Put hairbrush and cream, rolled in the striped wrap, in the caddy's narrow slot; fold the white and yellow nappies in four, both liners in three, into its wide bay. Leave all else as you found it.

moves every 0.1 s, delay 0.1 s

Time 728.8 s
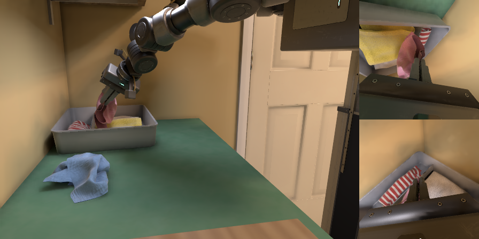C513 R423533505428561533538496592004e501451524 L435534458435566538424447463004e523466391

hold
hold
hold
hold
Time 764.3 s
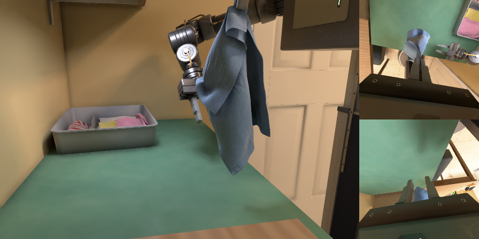C513 R516543431522579442594500535031e507476531 L525476385492598516477482596003e555402316

R500499500 L500499500500497500500
R500498500500501500500 L500499500500493499500
R501498500499502500500 L500500500501487498500
R501498499 L500500500501483497500
R501498499498502499500 L500500500502482497500
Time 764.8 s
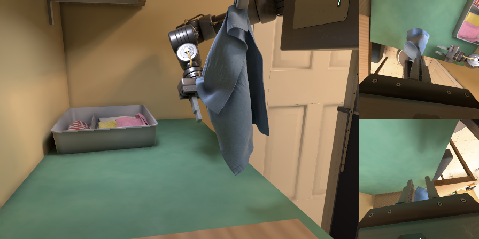C513 R516543431521579442594500534031e507476532 L525476384492598516469482593003e555402317

R501497499 L500499501502482497500
R501498500499502499500 L500500500502481497500
R501497499499502500500 L501500500501481497500e501497501
R501497499498502500500 L501500500501481497500
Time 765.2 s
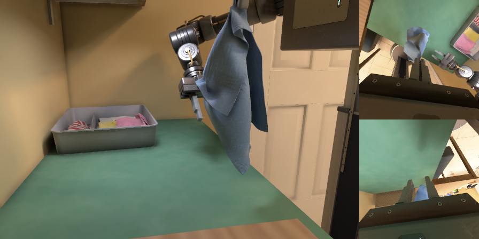C513 R516542430520577440595500532031e508477533 L525476385492598516446482582003e555402316

R501497499498502500500 L500499501501481497500
R501497499 L500500500502481497500
R500497499499502500500 L500500500502481497500
R500497499499502499500 L500500499502481497500
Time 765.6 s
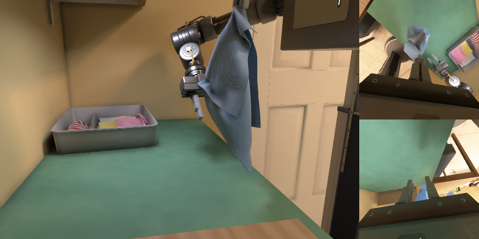C513 R516541430519576438596500529031e508477534 L525476385492598516424484563003e555402316

R501498499498502499500 L500500500501481497500
R501497499498502500500 L500499501501481497500
R501498500498502500500 L500499501501481497500
R500497500 L500500500502481497500
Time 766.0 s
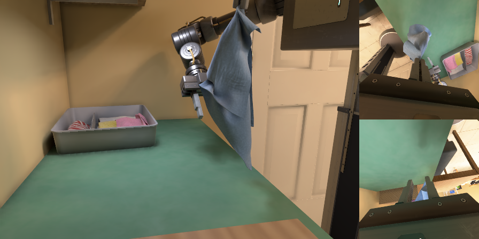C513 R516540430517574436596501526031e509478536 L525476385492598516410486541003e554402317

R501498499499502499500 L500500499502482497500e502498500
R501497498 L501500499502482497500
R501497499499502499500 L501499500501481497500
R501497499498502500500 L501500501501481497500e503494502
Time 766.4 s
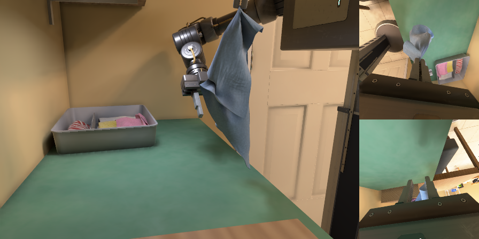C513 R517539429517574434597500524031e510478536 L525476384492598516403489520003e555402316

R501497499498502500500 L500500501501482497500e505491503
L500500500501485498500
R500498500499501500500 L500499500501488498500
L500500499501493499500
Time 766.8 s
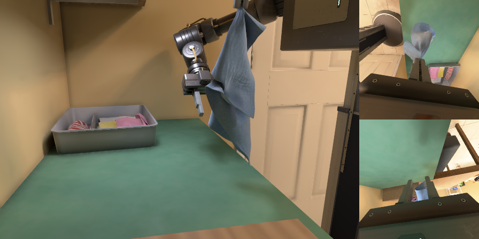C513 R517538429515572432597500522031e510479537 L525476385492598515400492494003e556400317

hold
hold
hold
hold
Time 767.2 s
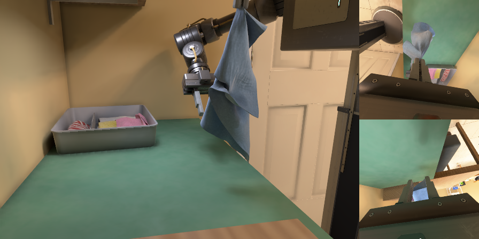C513 R517538429515572432598500522031e510479538 L525476384492598516401493490003e556400317

hold
hold
hold
hold
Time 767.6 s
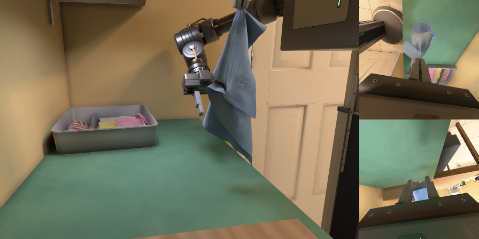C513 R517538429515572432598500522031e510479538 L525476384492598516401493490003e556400317

hold
hold
hold
hold
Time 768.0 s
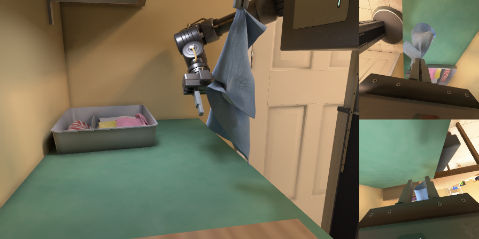C513 R517538429515572432598500522031e510479538 L525476384492598516401493490003e556400317

hold
hold
hold
hold
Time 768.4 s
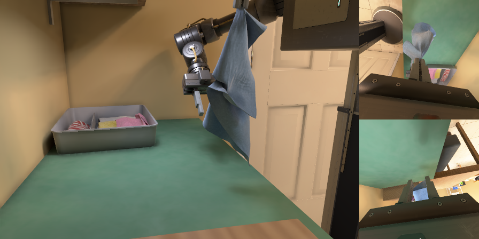C513 R517538429515572432598500522031e510479538 L525476384492598516401493490003e556400317

hold
hold
hold
hold
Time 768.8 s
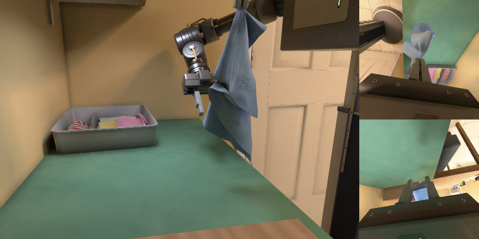C513 R517538429515572432598500522031e510479538 L525476384492598516401493490003e556400317

hold
hold
hold
hold
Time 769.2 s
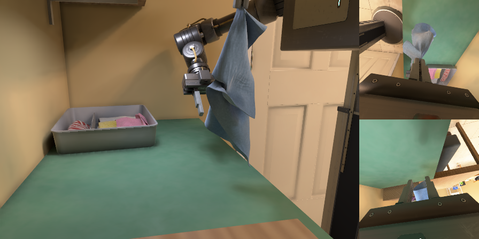C513 R517538429515572432598500522031e510479538 L525476384492598516401493490003e556400317

hold
R503501495498502500500 L500498500
R507502489496504499500 L500497500
R513504481493506499500 L500495500
R515506476491508499500e509524495 L501493500
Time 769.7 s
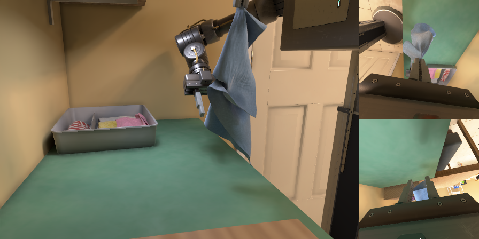C513 R518538427514570430598500519031e511481537 L525475384492598516401493490003e556400317

R518507473490509499500e512530493 L501492500
R518507473490509499500 L500492500
R518506473490509499500 L500493500
R517506473490509500500 L500493501
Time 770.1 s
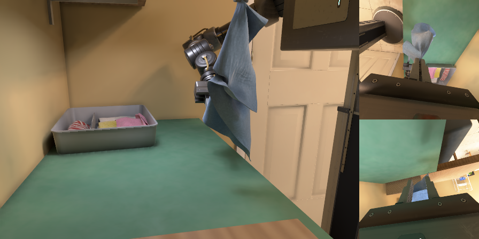C513 R524541417507561421600501509031e515492535 L525473384492598516401493490003e557398317

R517506473489509500500 L500493501
R516506473490509500500 L500492501
R514505472490510500500 L500492500
R512504471491511500500 L500492500
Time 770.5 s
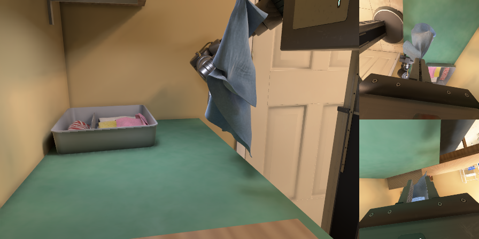C513 R531543407497550413600500497031e524507531 L525470385492598516401493490003e558397318

R511503470491511501500 L500493500e505493501
R510502470491511502500 L501493500
R508502475493509502500e528527479 L501494500
R506501482495507501500 L500495500
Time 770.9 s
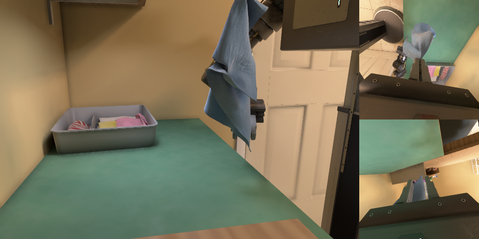C513 R535544395484539409598500483031e536521523 L525467385492598516401493490003e560395318

R503500490
hold
hold
hold
